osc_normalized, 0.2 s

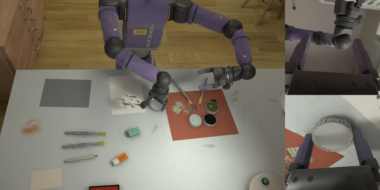R 420 40 21, 0 0 -100, -67 -74 0, 63. L 393 210 160, -11 -90 -42, 99 -12 0, 68. Camera 983 -156 958, -54 12 -83, 8 99 9

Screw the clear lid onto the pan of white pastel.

[0.004, 0.002, 0.019, -0.001, 0.004, 0.004, -1.00, 0.003, -0.002, 0.000, 0.000, 0.000, 0.000, -1.00]
